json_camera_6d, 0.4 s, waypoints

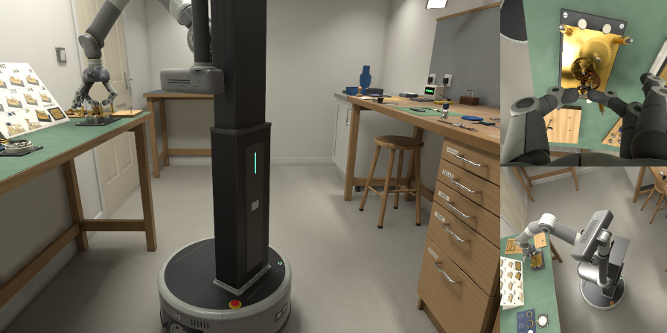R -702 -290 1517, 1 96 29, -99 4 -10, 13, tips 0 -20 158, 30 105 171, 0 16 160, -30 105 171. Base. Camera 1130, 0 -96 -30
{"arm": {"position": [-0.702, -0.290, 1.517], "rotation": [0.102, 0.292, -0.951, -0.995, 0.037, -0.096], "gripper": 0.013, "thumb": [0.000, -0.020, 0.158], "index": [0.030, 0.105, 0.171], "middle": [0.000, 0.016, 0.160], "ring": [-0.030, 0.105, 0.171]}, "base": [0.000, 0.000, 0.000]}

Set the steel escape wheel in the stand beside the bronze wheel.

{"arm": {"position": [-0.702, -0.288, 1.518], "rotation": [0.102, 0.293, -0.951, -0.995, 0.036, -0.096], "gripper": 0.012, "thumb": [0.000, -0.021, 0.158], "index": [0.030, 0.106, 0.170], "middle": [0.000, 0.015, 0.160], "ring": [-0.030, 0.105, 0.171]}, "base": [0.000, 0.000, 0.000]}
